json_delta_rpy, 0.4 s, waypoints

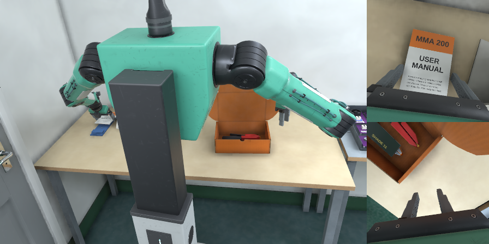R 549 -374 152, 0 0 -100, 90 -44 0, 41. L 644 687 31, 47 4 -88, 6 -100 -1, 110. Base. Camera -790 -344 925, 82 29 -50, 29 -95 -9

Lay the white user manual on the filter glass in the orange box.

{"right": {"position": {"x": -0.2, "y": 0.0, "z": 0.1}}, "left": {"position": {"x": 0.4, "y": -0.2, "z": 0.8}, "rotation": {"roll": 0.1, "pitch": 0.0, "yaw": 0.0}, "grip": 0.92}, "base": {"forward": 0.0, "left": -0.1, "turn_left": 0.0}}
